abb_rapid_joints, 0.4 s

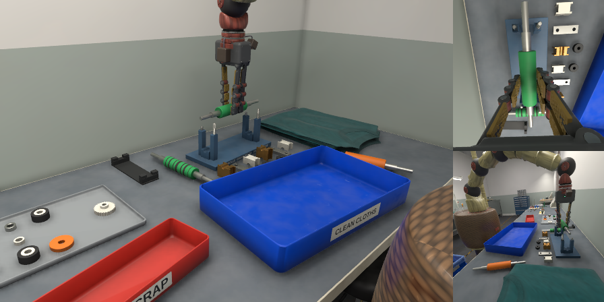R joints 12 50 17 51 0 62 -112, 800 -163 149, 0 0 -100, -99 -17 0, 30. Torso joints 245. Base. Camera 28 470 434, 72 -58 -39, -62 -79 2
MoveAbsJ [12.0,50.3,16.8,50.8,-0.2,61.8,-111.8], vmax, fine, tool0;
g_MoveTo 30.4;
Set_torso [245.5];
Set_base [0.0,0.0,0.0];

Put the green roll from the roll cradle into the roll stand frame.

MoveAbsJ [12.1,51.5,17.8,50.7,0.2,59.3,-112.1], vmax, fine, tool0;
g_MoveTo 20.6;
Set_base [0.2,0.1,0.0];
